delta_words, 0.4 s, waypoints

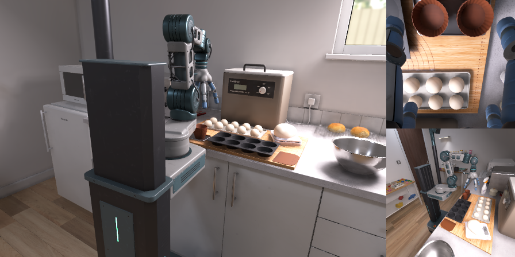R 40 241 1198, 0 100 0, -23 0 97, 159, tips 0 -86 162, 85 0 161, 0 92 158, -87 0 160. Base. Camera 1281, 1 31 95, 100 -2 0

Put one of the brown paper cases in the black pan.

R down 4 near 4 close 5t500504495i496500496m500490499r506500497
